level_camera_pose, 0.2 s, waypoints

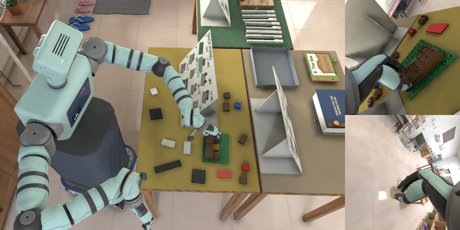R -103 1051 185, -16 98 -14, 65 0 -76, 13, tips 13 27 105, 17 52 105, 3 52 105. L 184 1185 589, 1 100 9, -99 0 11, 27, tips 12 -19 104, 18 -59 105, 4 -60 105. Base. Camera 2014, 0 86 52, 100 0 0
R474763296484598486565500424013t500500500i500500500m500500500 L546796397501600509401500511027t500500500i500500500m500500500 B500500500

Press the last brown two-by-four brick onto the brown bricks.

L546797397501600509401500511013t501490498i500507498m500503499
